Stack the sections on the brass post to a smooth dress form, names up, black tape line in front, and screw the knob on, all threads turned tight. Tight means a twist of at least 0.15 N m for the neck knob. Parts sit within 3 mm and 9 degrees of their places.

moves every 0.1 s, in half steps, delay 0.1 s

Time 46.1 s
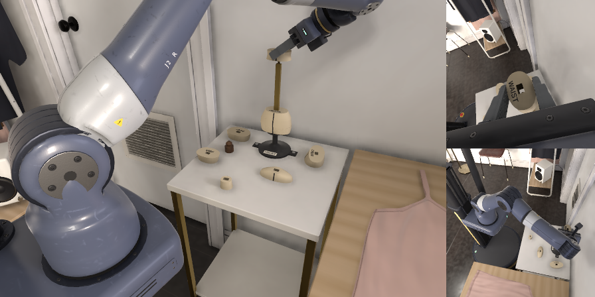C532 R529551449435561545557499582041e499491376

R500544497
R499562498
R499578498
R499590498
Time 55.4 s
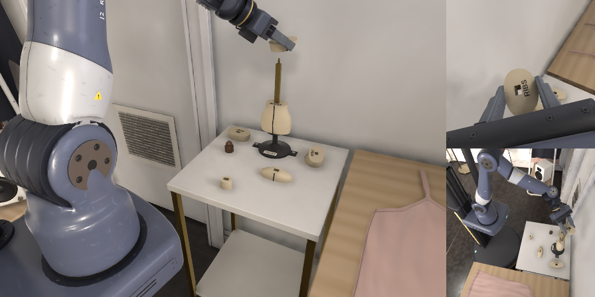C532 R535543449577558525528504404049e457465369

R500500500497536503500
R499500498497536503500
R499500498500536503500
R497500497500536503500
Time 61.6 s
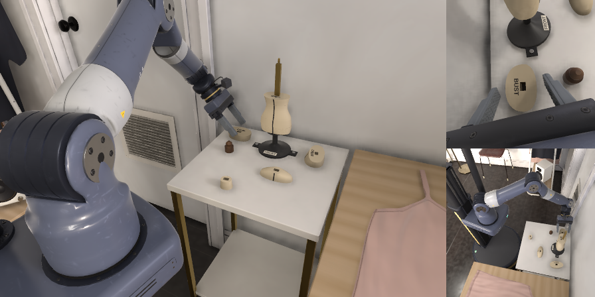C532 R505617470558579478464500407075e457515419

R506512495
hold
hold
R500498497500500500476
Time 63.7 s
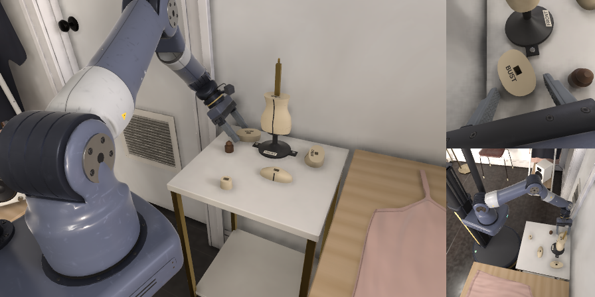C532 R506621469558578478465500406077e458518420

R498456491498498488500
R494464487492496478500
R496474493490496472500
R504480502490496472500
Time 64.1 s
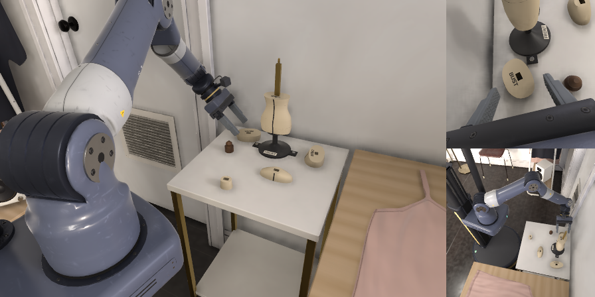C532 R505612468567571477467501406077e454514419

R508486506491498476500
R508490506493500482500
R504494502497500490500
hold
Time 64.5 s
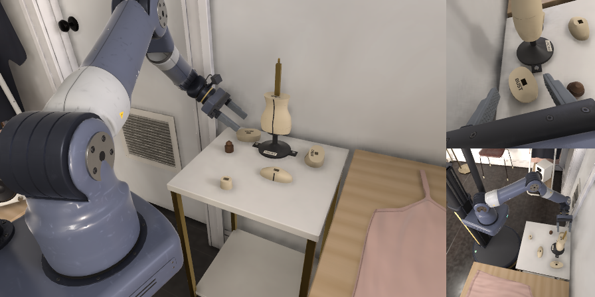C532 R507610469577559474468500405077e452519421

hold
hold
R509514495
R519528492
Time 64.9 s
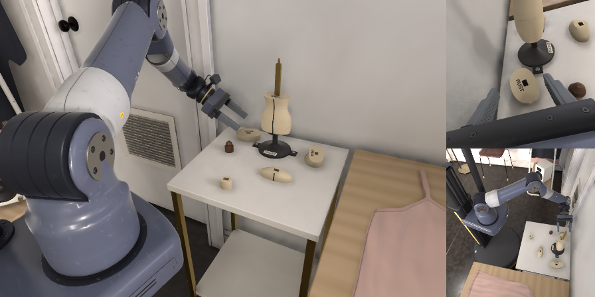C532 R507610470578557474468500405077e452519422

R525536490
R525534490500500500500
R521532491
R515522493
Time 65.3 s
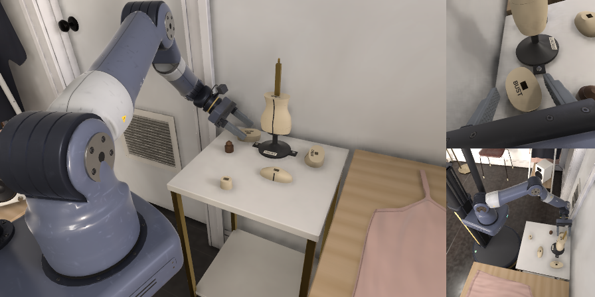C532 R512618468577557473468500405077e455524423

R509512495
hold
hold
R500498497500500500475
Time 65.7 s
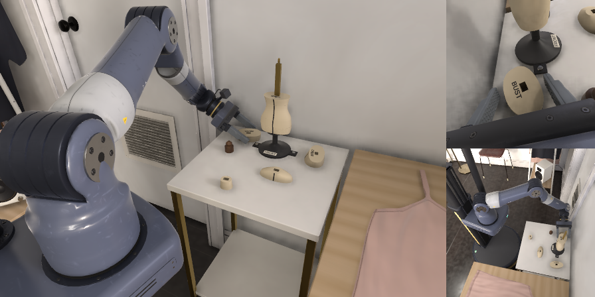C532 R514620467578557473468500405077e457527423

R500498497
hold
hold
hold
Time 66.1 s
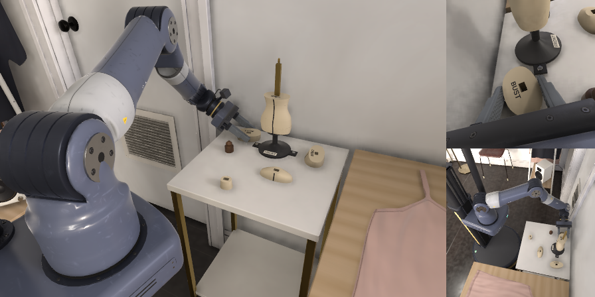C532 R514620467578557473468500405057e457527423

hold
R500498497500500500494
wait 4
R500472497
R499450498502498499500
R493452501501490492500
R487468503499480483500
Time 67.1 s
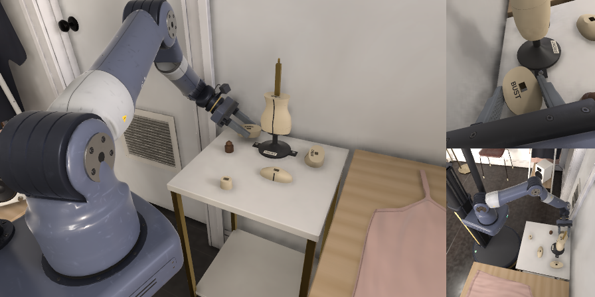C532 R514614468579556475469501405057e455520422

R491484508498474478500
R496496514499470480500
R500500513500466484500
R501494507501464489500
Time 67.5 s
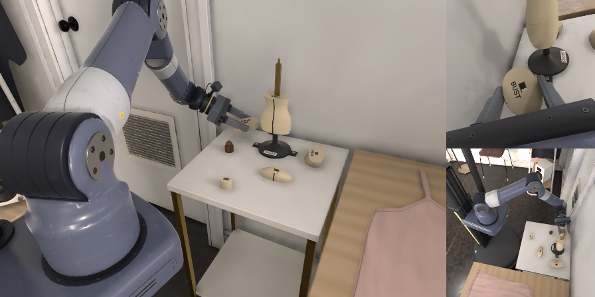C532 R512611470589545489487502401057e452519422

R503486503501462494500
R503480500499462498500
R505472496500462503500
R503466495498464507500
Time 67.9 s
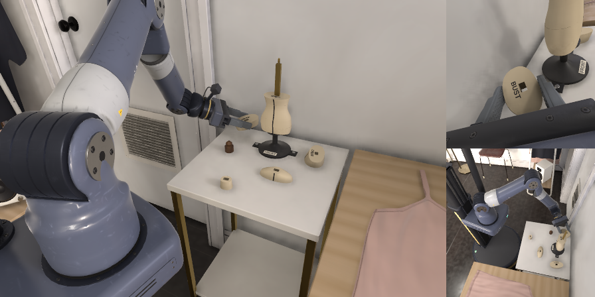C532 R512608471590541518519502402057e453509417

R503460495496464508500
R503456495494464508500
R503450495493464511500
R503446495493464511500
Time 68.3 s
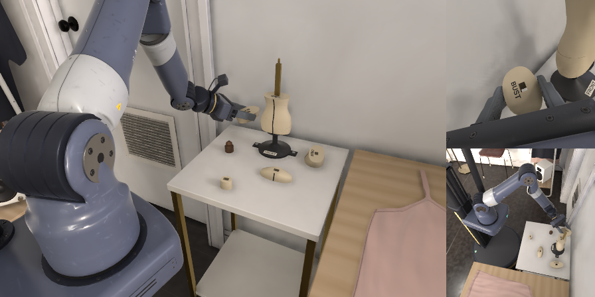C532 R513601471581546538542501409057e457498410

R502444496493466511500
R500440497490466510500
R500438497490464510500
R500438497490464510500
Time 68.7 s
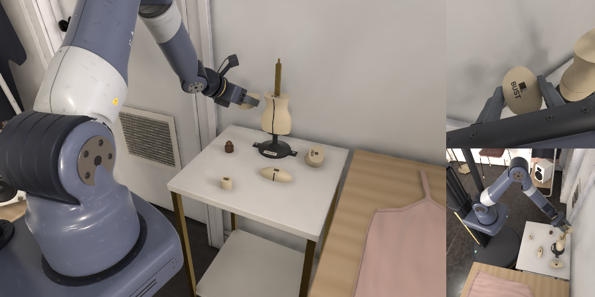C532 R513588470564555554565500424057e461483397

R500436497490464510500
R500432497491464508500
R503436497491466508500
R503438497494464508500
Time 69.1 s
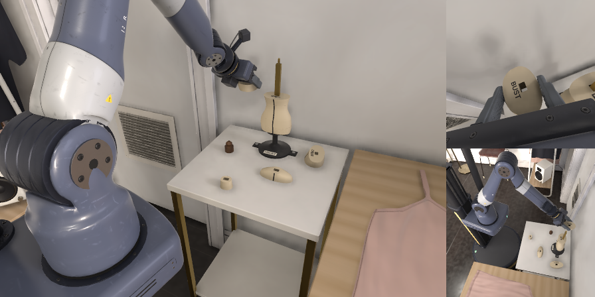C532 R513573470541564565585500447057e463471379

R503440497495462507500
R503444495497462505500
R506448492498462504500
R510452490500462503500
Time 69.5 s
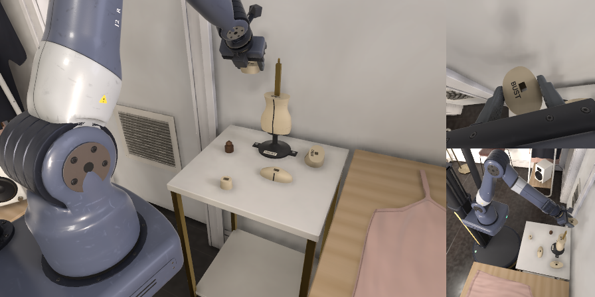C532 R514562469522568570595502469057e464469373

R511460488503464503500
R511464485503462503500
R512468483504462502500
R515470480504462502500
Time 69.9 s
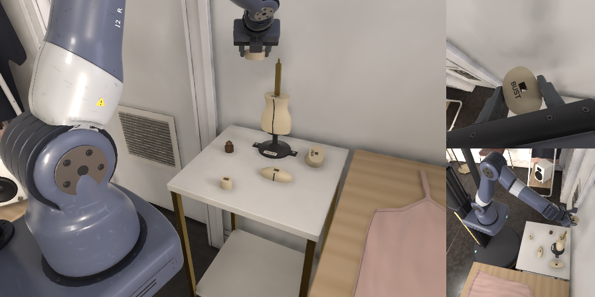C532 R516553467499568574600503498057e469468369

R516472479506462501500
R515478477506462501500
R515482477505464503500
R515482474507462502500
